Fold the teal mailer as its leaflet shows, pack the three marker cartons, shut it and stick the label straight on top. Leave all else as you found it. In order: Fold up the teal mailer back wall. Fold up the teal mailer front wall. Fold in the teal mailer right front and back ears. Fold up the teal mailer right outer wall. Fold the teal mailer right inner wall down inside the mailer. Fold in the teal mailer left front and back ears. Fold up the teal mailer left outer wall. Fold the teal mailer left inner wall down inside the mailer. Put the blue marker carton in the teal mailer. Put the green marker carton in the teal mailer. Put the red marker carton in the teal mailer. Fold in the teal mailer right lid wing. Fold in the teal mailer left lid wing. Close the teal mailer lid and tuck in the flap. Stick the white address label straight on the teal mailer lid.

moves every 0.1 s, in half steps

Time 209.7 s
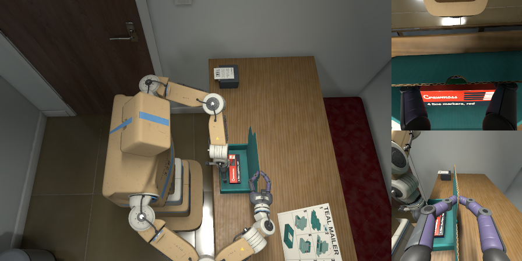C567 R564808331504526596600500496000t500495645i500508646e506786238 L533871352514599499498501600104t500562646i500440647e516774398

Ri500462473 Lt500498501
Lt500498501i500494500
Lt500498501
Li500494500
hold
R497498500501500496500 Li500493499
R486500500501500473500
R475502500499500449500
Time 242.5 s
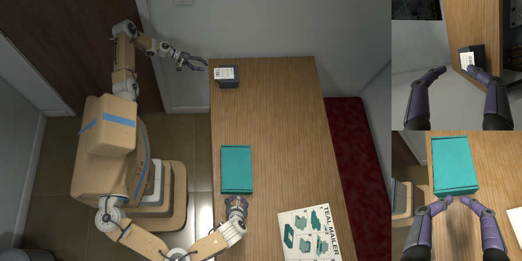C567 R543837309513576563598499482012t500485646i500514647e482776243 L505837491591534476467594509041t500529646i500472647e411767491

hold
hold
hold
hold
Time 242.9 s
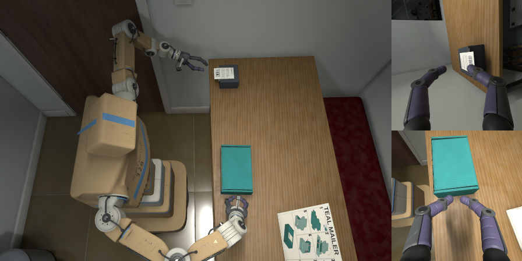C567 R543837309513576563598499482012t500485646i500514647e482776244 L505837491591534476467594509041t500529646i500472647e411767491

L509522506497500489500t500498500i500502500
L523548514494500477500t500495499i500507498
L531564514493502473500t500496500i500504500
L531562514493502473500t500492498i500512497
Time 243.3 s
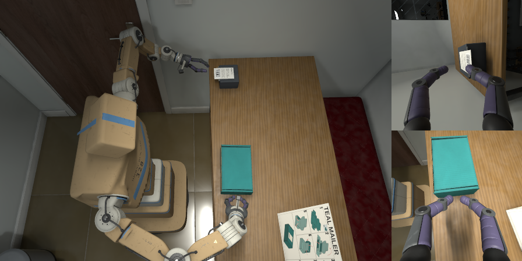C567 R543837309513576563598498482012t500485646i500514647e482776244 L508843493594525475476597506034t500526646i500475646e418783492

L531558508494500475500t500498500i500501500
L531550502494500475500t500494499i500509498
L533536498496500479500t500501501i500497501
L531522494496498484500i500498501e523604445
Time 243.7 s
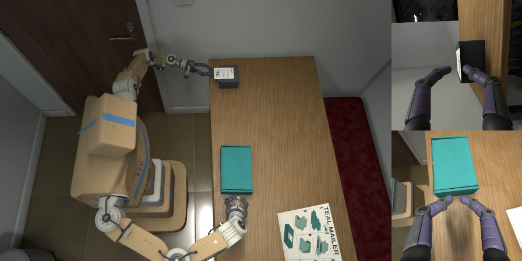C567 R543837309513576563598498482012t500485646i500514647e482776243 L516855495596506472494600502021t500520645i500482645e428812483

L530510493497496489500t500496499i500505499e516566457
L527504493497496492500t500499500i500499501e517542469
L517500494t500493498i500509497e513522481
Lt500501501i500498501
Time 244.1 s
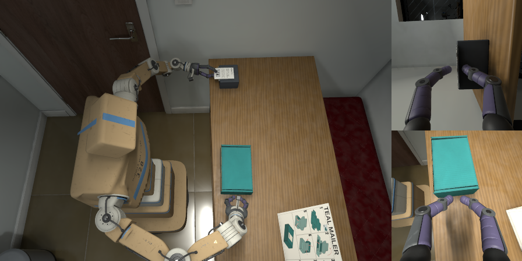C567 R543837309513576563598498482012t500485646i500514647e482776243 L522857493596500473500600500019t500518645i500483646e431821477

L499496499
Lt500498501i500501502
Lt500496500
Lt500495500i500504500
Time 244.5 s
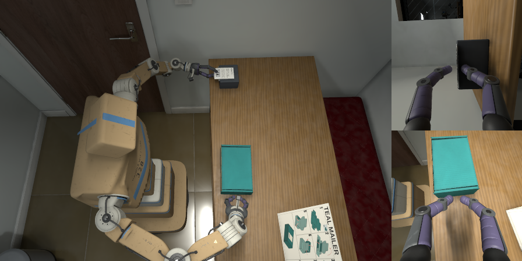C567 R543837309513576563598498482012t500485646i500514647e482776243 L522857494596500474500600500015t500516646i500484647e431821477

Lt500495500i500505500
Lt500496500i500505500
Lt500495500i500505500
Lt500495500i500505500
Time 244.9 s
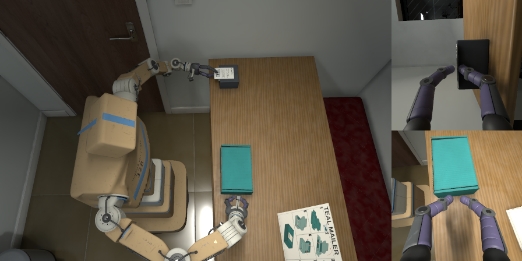C567 R543837309513576563598498482012t500485646i500514647e482776243 L522857494596500474500600500004t500511646i500489647e431821477

Lt500495500i500505500
Lt500496500i500505500
Lt500493497i500511495
Lt500483491i500525485
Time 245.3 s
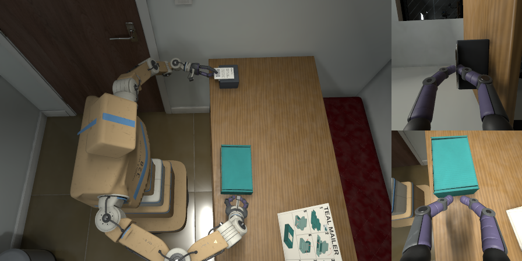C567 R543837309513576563598498482012t500485646i500514647e482776243 L522857494596500474500600500000t500506646i500493647e431821477

Lt500475483i500537473
Lt500475483i500536473
Lt500475483i500537473
Lt500475484
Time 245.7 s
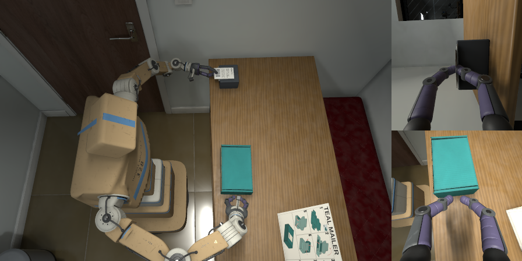C567 R543837309513576563598498482012t500485646i500514647e482776243 L522857494596500474500600500000t500504645i500494646e431821477

L493496499
L480490497
L463480498e469462531
L446466498e454438544
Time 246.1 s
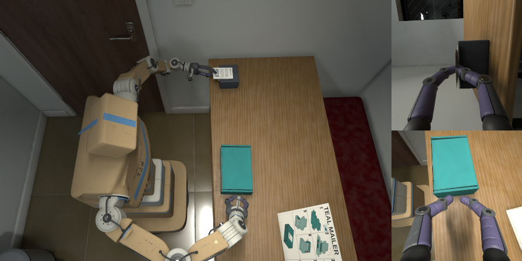C567 R543837310513576563598499482012t500485646i500514647e482776243 L519855494597500474500600500000t500504645i500494646e427817480

L445450496e457426544
L448440494
L452436492
L464442476500502500500
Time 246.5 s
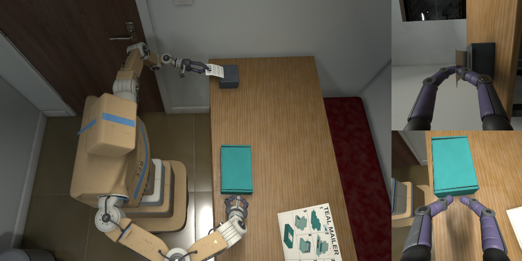C567 R543837309513576563598499482012t500485646i500514647e482776244 L508845493597500474500600500000t500504645i500494646e420800489

L484452454
L508466421500502503500
L526480396
L535486381500504503500
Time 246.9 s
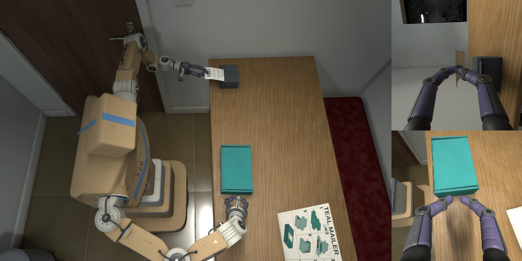C567 R543837309513576563598498482012t500485646i500514647e482776244 L509838479597502475498600500000t500504645i500494646e419788492

L535488381500504506500
L535488378500504506500
L534488379500504506500
L535488378500504506500
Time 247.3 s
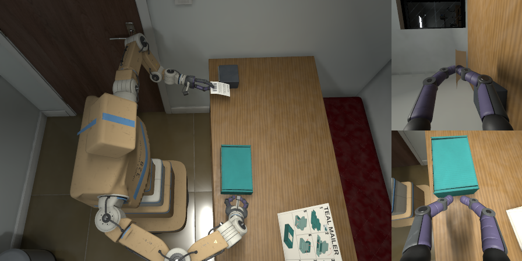C567 R543837309513576563598498482012t500485646i500514647e482776244 L517837454596505473495600500000t500504645i500494646e421791491

L535488381500502506500
L535488381500502506500
L533488384500502506500
L530490387500502506500
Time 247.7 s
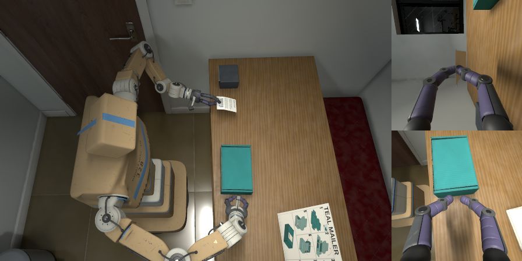C567 R543837309513576563598498482012t500485646i500514647e482776244 L525835430596508473491600500000t500504645i500494646e426804487

L527494387500502506500e552576456
L523494388501502507500
L517496391500502508500
L514498394500502508500
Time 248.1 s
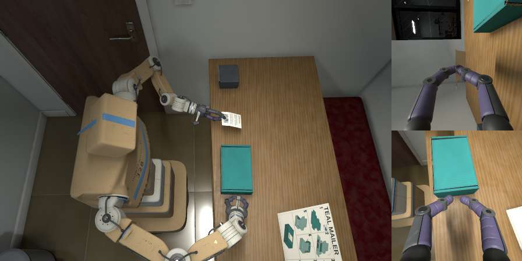C567 R543837309513576563598498482012t500485646i500514647e482776243 L530835408595513472486599500000t500504645i500494646e436820476

L513500395500502508500
L513500395500502508500e556560412
L513500395500500508500e554552405
L513500398500500508500
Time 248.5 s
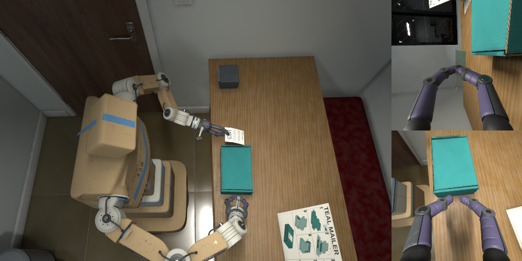C567 R543837309513576563598498482012t500485646i500514647e482776243 L533835389594518471481598500000t500504645i500494646e447833458

L512498397500500508500
L510500398500502508500
L512500397499502510500
L512500397499500510500e538504395
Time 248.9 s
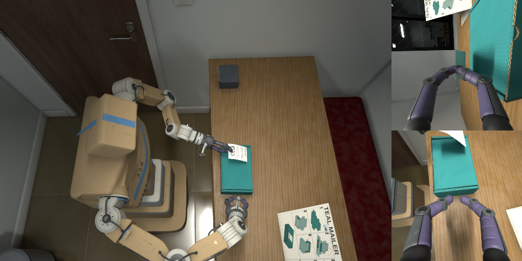C567 R543837309513576563598498482012t500485646i500514647e482776243 L537836364592524470475597500000t500504645i500494646e454839436

L512500402500500508500
L509498419501500507500
L504498442500502506500
L498498473
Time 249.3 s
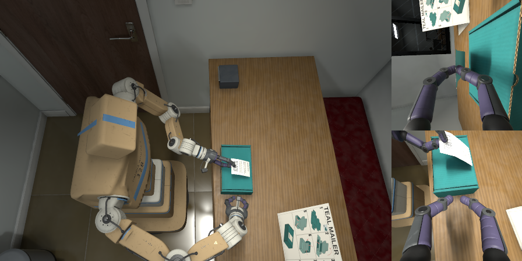C567 R543837309513576563598499482012t500485646i500514647e482776243 L540837347591529470470595501000t500504645i500494646e459838419

L499496493
L499496501500500500500
L497496503
hold
hold
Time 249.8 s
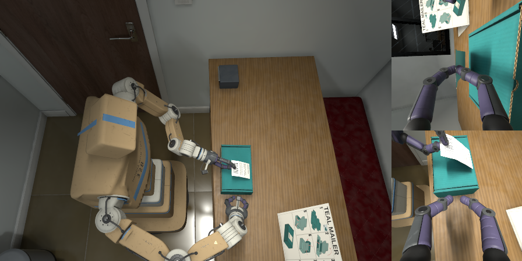C567 R543837309513576563598499482012t500485646i500514647e482776243 L540837346591530470469595501000t500504645i500494646e459838417

hold
hold
hold
L496498507
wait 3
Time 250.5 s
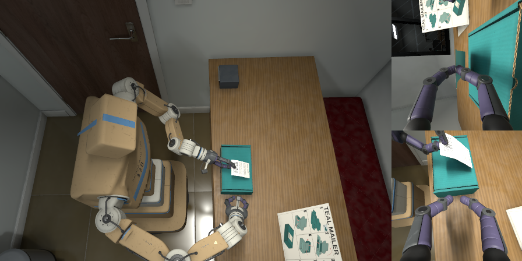C567 R543837309513576563598499482012t500485646i500514647e482776243 L539837347591530470469595501000t500504645i500494646e459838418

Le507494504
Le523484514
Le536472521
Le543464522
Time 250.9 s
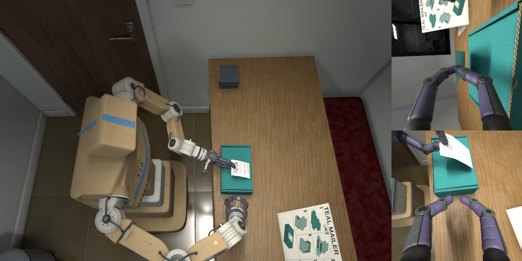C567 R543837309513576563598499482012t500485646i500514647e482776243 L539837347591529470469595500000t500504645i500494646e463835420

R500498508 L497500503500500503500e536468521
R506504523500496500500 L493510504500500514500e514486514
R512506537500492500500 L490518504500500523500
R515508545499492499500 L489522506500500528500
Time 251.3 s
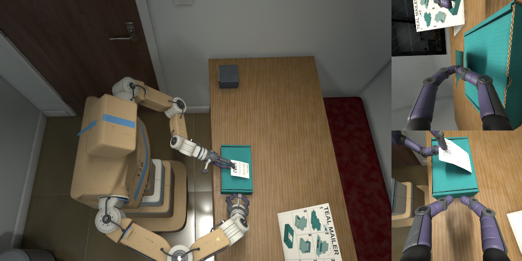C567 R544838313511576564599499485012t500485646i500514647e484776248 L539840347588537471461592500000t500504645i500494646e467832423

R513508544499494499500 L487522504499500530500
R513508544500492500500 L487522502499500533500
R515508542500492500500 L490520502500500534500
R515508542499494499500 L492520503502500533500
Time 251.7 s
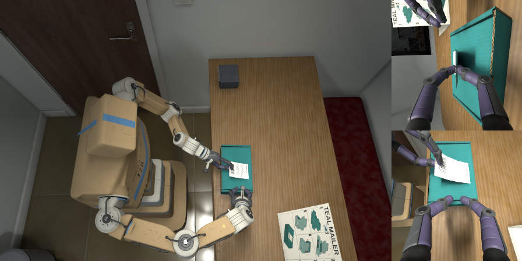C567 R548841321507576564600499490012t500485646i500514647e489777260 L537845348578555471442581500000t500504645i500494646e460838418

R512510545499494499500 L492520503500502531500
R508512552 L493518501500500528500
R505514558500496497500 L496516501500500523500
R501516562 L497506500500500511500
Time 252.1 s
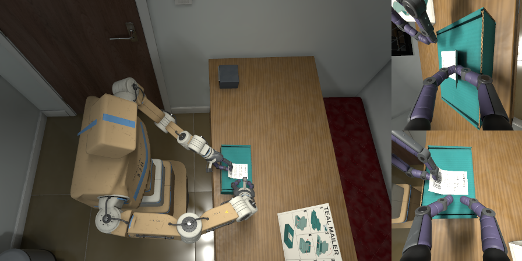C567 R550843330505576564600499494012t500485646i500514647e491778274 L536850348566569471428569500000t500504645i500494646e454840407

R496518561
R494522555500502500500
R495526540 L499496501
R493528524
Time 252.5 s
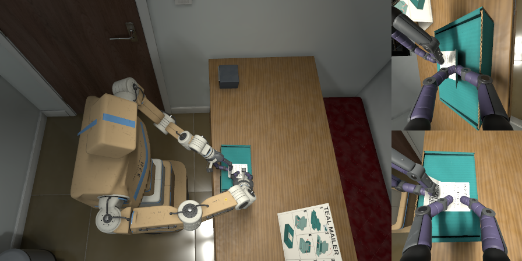C567 R551849343505576564600499494012t500485646i500514647e491782285 L536850348564571470426567501000t500504645i500494646e454840406

R493528513
R494524506
R496516501
R493514499
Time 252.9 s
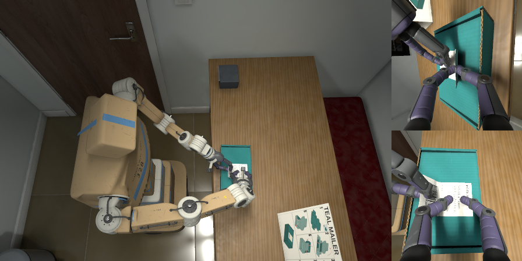C567 R551853345505576565600498494012t500485646i500514647e490785288 L536851348564571471426567501000t500505645i500494646e454840406

R493514499
R496514499t500499501
hold
Rt500498501
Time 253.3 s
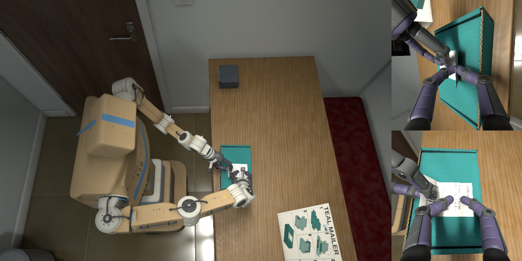C567 R550853345505576565600499494012t500486645i500514647e490786288 L536851348564571470426567501000t500505645i500494646e454840405

Rt500498502
Lt500484491i500524486
Rt500498502 L499492501t500497499i500505498
L500490500t500502500i500498500
Rt500497502 L500488500t500504500i500496500
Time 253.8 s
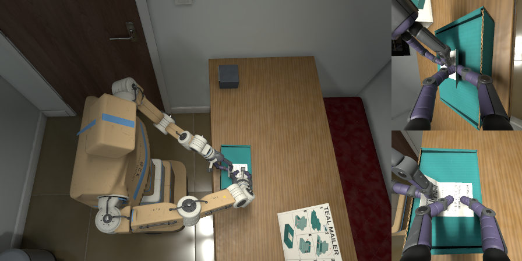C567 R550853345505576565600499494012t500486645i500514647e490786288 L536850348564571470426567501000t500506646i500494646e454840405

L497490500t500508500i500492500
L494492500t500508499i500492500
Rt500497502 L490494499t500507499
Rt500496502 L489496500t500504499
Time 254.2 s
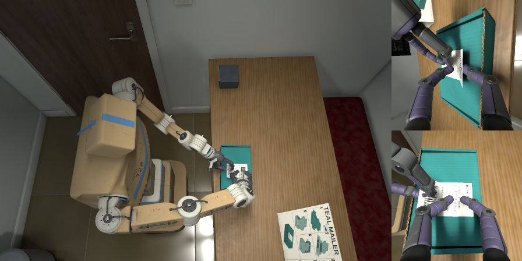C567 R551853345505576565600499494012t500486646i500514647e490786288 L536849348564571471426567500015t500518646i500486646e454840405

L486494500
L483494500t500499499
Rt500497502 L482494499
L483494500t500497499
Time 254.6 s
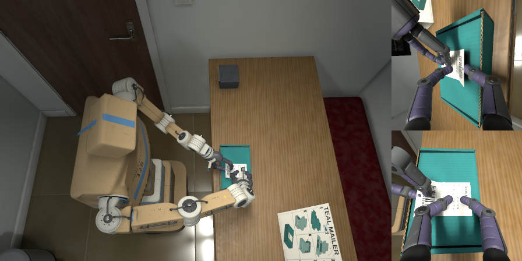C567 R551853345504576565600499494013t500484646i500514647e490785288 L535849348564571471426567500018t500520647i500485646e454840407

Rt500498502 L484494499t500497498
L483494500t500496498
L483494500
L483496500t500497499
